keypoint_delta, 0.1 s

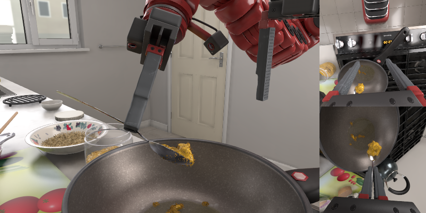R -32 89 274, -27 77 -57, 16 -55 -82, 5. L 179 69 307, 0 100 0, 68 0 -73, 80. Camera 1176, 0 26 97, 100 1 0

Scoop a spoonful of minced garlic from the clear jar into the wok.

R514514506480473473485476483 L500500500
